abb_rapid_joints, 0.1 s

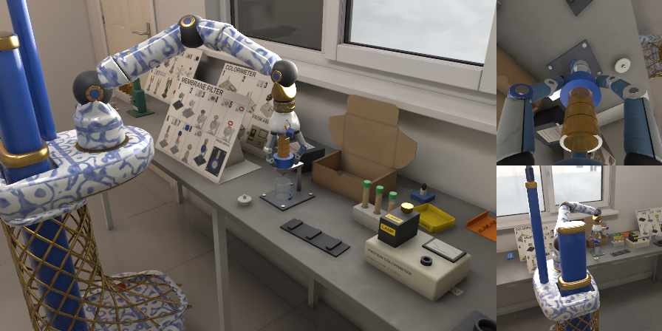R joints 15 61 -58 77 52 69 165, 448 -407 138, 0 -1 -100, -48 88 -1, 57, tips 0 -35 146, 32 19 147, -31 19 147. Torso joints 536. Base. Camera -352 -1303 689, 54 72 -43, 79 -61 -3
MoveAbsJ [14.9,61.5,-58.0,76.7,52.4,69.4,164.7], vmax, fine, tool0;
g_MoveTo 56.7;
Set_thumb [0.0,-35.1,146.1];
Set_index [32.4,19.1,147.3];
Set_middle [-30.9,19.1,146.8];
Set_torso [536.0];
Set_base [0.0,0.0,0.0];

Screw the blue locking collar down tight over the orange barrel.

MoveAbsJ [16.2,60.4,-55.3,76.0,49.9,68.8,151.7], vmax, fine, tool0;
g_MoveTo 58.2;
Set_thumb [0.0,-35.2,145.9];
Set_index [32.4,19.2,146.3];
Set_middle [-32.9,20.1,145.8];
Set_base [0.0,0.2,0.0];
